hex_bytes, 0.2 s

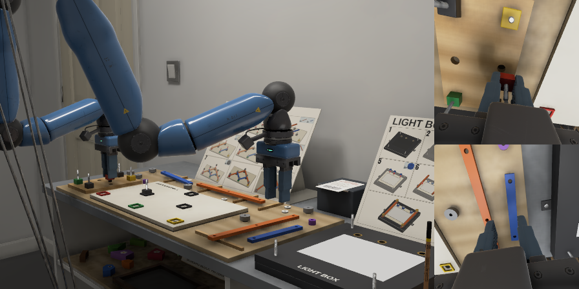R 135 315 1192, 0 100 0, 65 0 -76, 32. L -342 358 1642, 0 100 0, 65 0 -76, 21. Base. Camera 1248, 0 16 99, 100 1 0

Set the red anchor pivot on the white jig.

800800800800800800A696F195A7BD800800800FFF800800800
